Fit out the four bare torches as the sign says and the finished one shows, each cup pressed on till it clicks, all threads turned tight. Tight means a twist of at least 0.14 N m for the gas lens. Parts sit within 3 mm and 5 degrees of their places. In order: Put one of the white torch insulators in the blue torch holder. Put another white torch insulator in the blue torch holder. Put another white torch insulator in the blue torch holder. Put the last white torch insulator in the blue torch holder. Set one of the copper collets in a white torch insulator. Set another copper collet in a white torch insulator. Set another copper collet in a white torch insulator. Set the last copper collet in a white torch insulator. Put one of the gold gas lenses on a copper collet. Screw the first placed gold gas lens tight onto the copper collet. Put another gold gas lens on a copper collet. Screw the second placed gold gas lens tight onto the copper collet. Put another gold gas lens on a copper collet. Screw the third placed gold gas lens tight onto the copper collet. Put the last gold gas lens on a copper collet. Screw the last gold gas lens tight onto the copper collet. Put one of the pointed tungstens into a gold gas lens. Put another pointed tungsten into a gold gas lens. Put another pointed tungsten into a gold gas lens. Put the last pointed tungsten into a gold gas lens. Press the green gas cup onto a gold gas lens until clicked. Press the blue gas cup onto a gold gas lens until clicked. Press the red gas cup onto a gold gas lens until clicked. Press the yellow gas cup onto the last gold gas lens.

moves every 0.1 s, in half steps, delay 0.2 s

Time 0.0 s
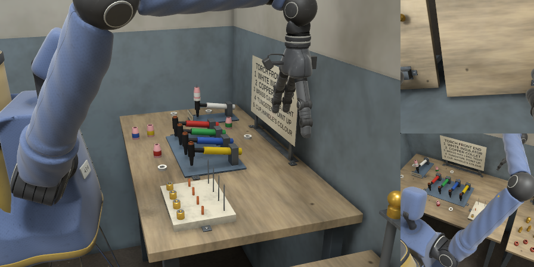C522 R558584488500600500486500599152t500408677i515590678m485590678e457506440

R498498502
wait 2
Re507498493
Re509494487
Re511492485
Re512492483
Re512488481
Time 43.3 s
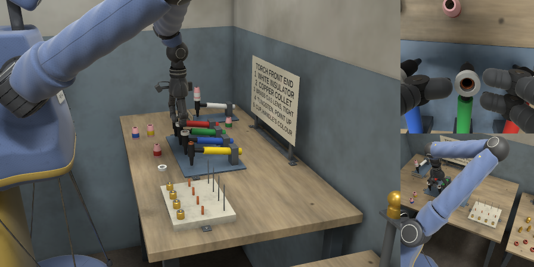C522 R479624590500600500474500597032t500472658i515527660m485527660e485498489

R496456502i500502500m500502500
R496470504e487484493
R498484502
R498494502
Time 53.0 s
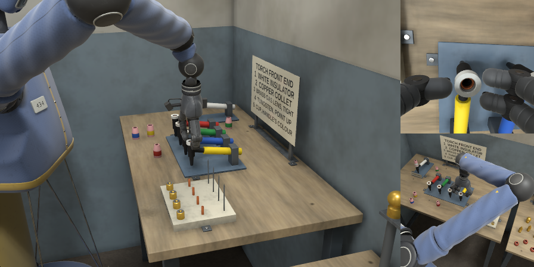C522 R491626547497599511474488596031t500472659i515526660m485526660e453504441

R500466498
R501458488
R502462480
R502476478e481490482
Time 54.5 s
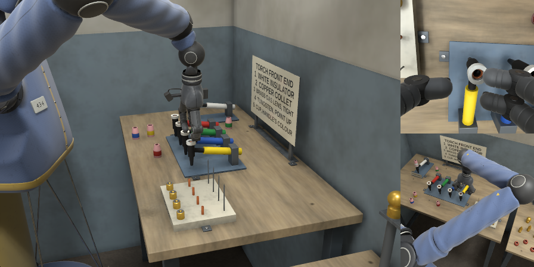C522 R492617542497599511474488596039t500469663i515530664m485530664e448500437

hold
Rt500477497i500519497m500519497
hold
hold
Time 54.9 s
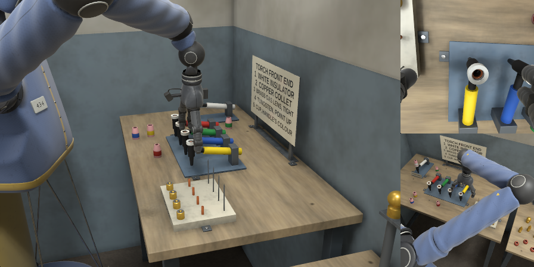C522 R492617542497599511474488596148t500416679i515587679m485587679e448500437

R501490488t500503499i500496500m500496500
R503482468498500500500t500512500i500488500m500488500
R507484442i500488500m500488500
R511490421496500500500t500511500i500489500m500489500e466502451
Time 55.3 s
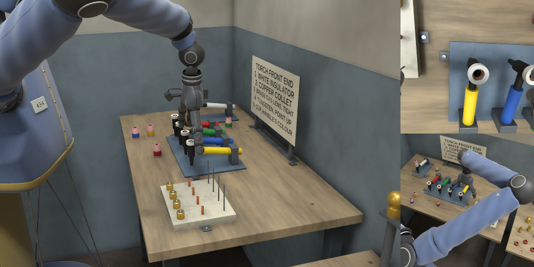C522 R492616540497599511475489596152t500411677i515587678m485587678e446500435

R514498405496500500500t500507500i500489500m500489500e460504446
R515502401494500497500t500506500i500488500m500489500e460508446
R515504401t500505500i500488500m500489500e462512447
R514506403494500499500t500506500i500489500m500489500e466514449
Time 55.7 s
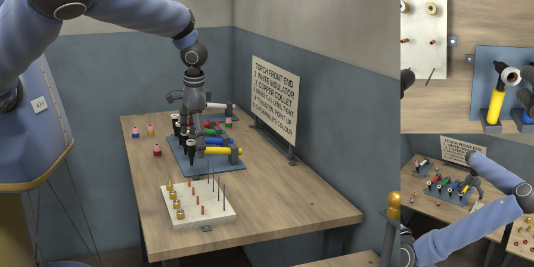C522 R494614525497600510474490596128t500424677i515574678m485574678e439500427

R514512403494500499500t500507500i500488500m500489500e468516453
R515516401494500499500t500508499i500488500m500488500e468518455
R514518403494500497500t500509499i500488500m500488500e470520457
R514522405494500497500t500509500i500488500m500488500e473524460
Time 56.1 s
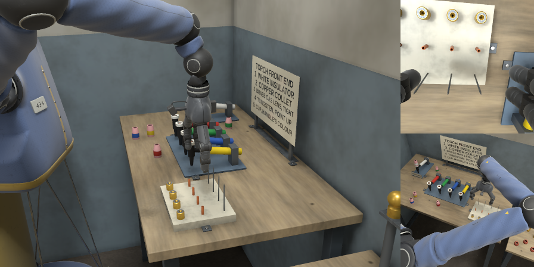C522 R498617503498600507474493596107t500431677i515560678m485560678e431503416

R512530411494500497500t500509500i500488500m500488500e479528464
R510536425t500509500i500488500m500488500e485528469
R506536450496500500500t500510500i500488500m500488500
R502530474t500510500i500488500m500488500
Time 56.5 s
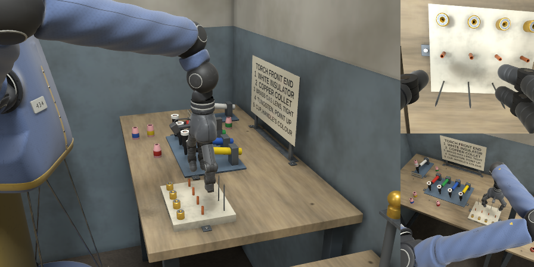C522 R501623480499600504474496596079t500442677i515544678m485545678e424508405

R501516494t500512500i500488500m500488500
Rt500512500i500488500m500487500
Rt500512500i500488500m500487500
Rt500512500i500494500m500494500
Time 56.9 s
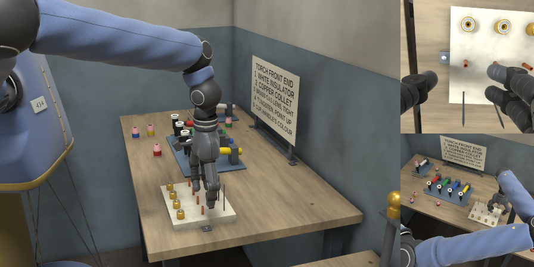C522 R502629474499600503474497597053t500455677i515530678m485531678e424511404

Rt500512500i500494500m500494500
Rt500512500
Rt500512500
Rt500502499i500496499m500496499
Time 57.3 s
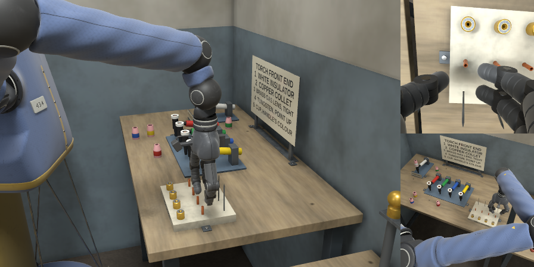C522 R502629474499600503474497597032t500468677i515522678m485522678e424511404

Rt500503500i500499500m500499500
Rt500503500
Ri500501500m500501500
hold
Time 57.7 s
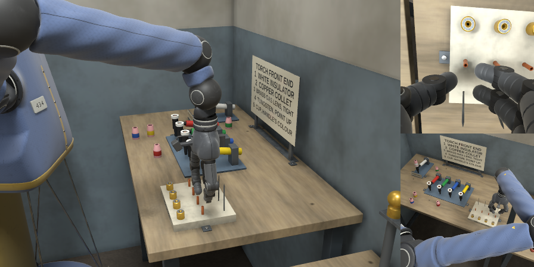C522 R502629474499600502474497597019t500476676i515518678m485518678e424511404

hold
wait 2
R498496500
hold
hold
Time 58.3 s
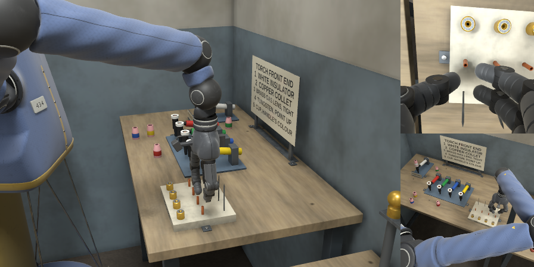C522 R502629474499600502474497597016t500480677i515519678m485519678e424511404

hold
R498510500
R498524500
R498532500
R500534500t500504500i500496500m500496500
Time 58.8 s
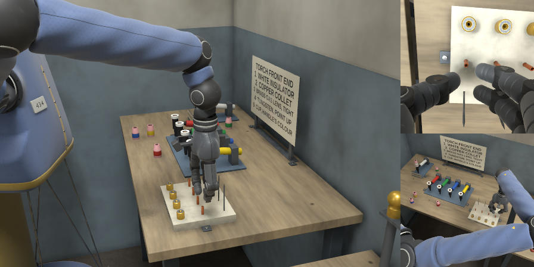C522 R502630474499600502474497597016t500480677i515519678m485519678e425512403

R498528500t500505500i500495500m500495500
R498522502t500505500m500495500e505528488
R498510502t500505500i500495500m500495500
R498502502t500505500i500495500m500495500
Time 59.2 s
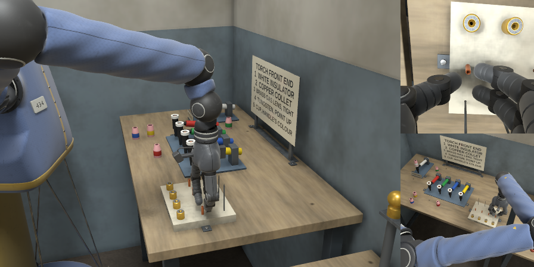C522 R502638473499600502474497597010t500483677i515515678m485516678e426517402

Rt500505500i500495500m500495500
Rt500505500i500495500m500495500
Rt500501499i500499499m500499499
Rt500503498i500497498m500498499
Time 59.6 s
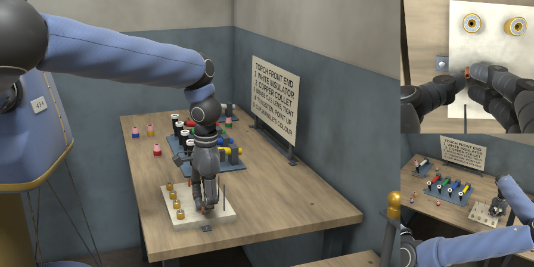C522 R502639473499600502474497597000t500488677i515511678m485511678e427517402

Rt500503498i500496498
Rt500505498i500495498m500498499
hold
Rt500504499
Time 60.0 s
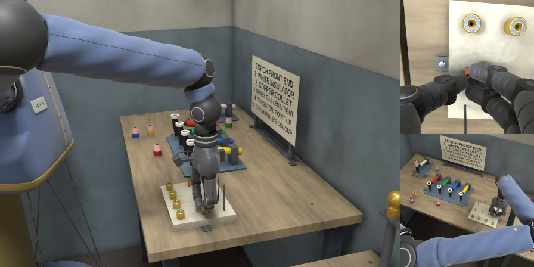C522 R502639473499600503474497597000t500490676i515511678m485508677e427517402

Rm500499500
Rt500503499
R498494502
R498482502
R500466502
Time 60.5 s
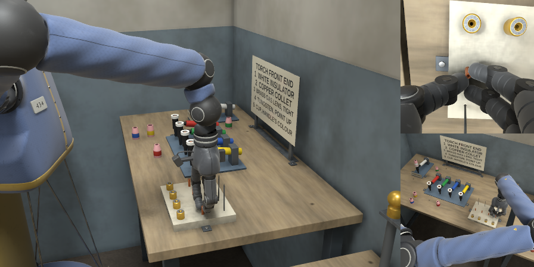C522 R502639473499600503474497597000t500490676i515511678m485507677e427517402

R500448502
R497436506
R494436524e493472511
R494442548e506468525
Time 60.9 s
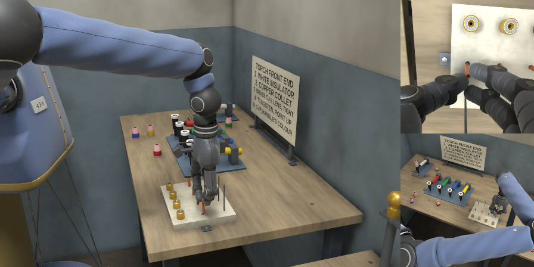C522 R502629474499600503474497597000t500490676i515511678m485507677e424514402

R492450574e521468536
R490456591e530470545
R487462601e534472549
R485468603e536476551
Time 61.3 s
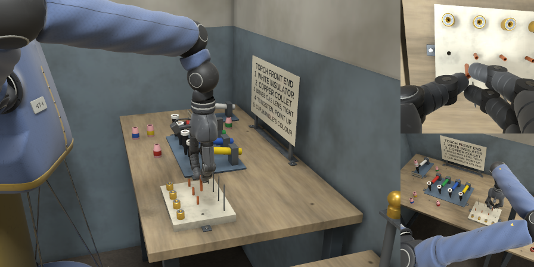C522 R501620485499600502474497597000t500490676i515511678m485507677e426508407

R485470603e538476553
R485472603e537478555
R485474605e537480559
R485476605e537484561
